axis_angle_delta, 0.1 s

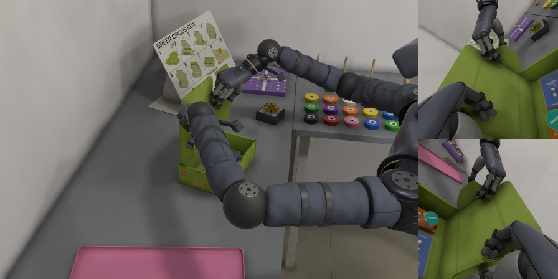R 656 -141 174, 37 16 -92, 37 88 30, 14, tips 14 34 122, 23 63 123, 6 63 123, -10 41 57, -21 41 52. L 657 60 177, 37 -16 -91, -36 88 -30, 41, tips 13 -6 124, 24 -62 126, 6 -63 125, -10 -40 66, -21 -39 59. Base. Camera 50 1172 962, 37 -76 -54, -89 -45 1

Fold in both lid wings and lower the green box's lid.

right position: -0.5 0.8 -0.1; rotation: -0.32 -0.39 0.86 7.4; gripper: 0.3; thumb: 0.2 0.9 -0.2; index: 0.0 -0.3 0.0; middle: 0.0 -0.3 0.0; ring: 0.0 0.0 0.0; little: 0.0 0.0 0.0
left position: -0.5 -0.9 -0.3; rotation: 0.31 -0.39 -0.87 7.0; gripper: 3.5; thumb: 0.2 -0.2 0.0; index: 0.0 0.7 0.0; middle: 0.0 0.5 0.0; ring: 0.0 0.0 0.0; little: 0.0 0.0 0.0
base: 0.0 0.0 0.0
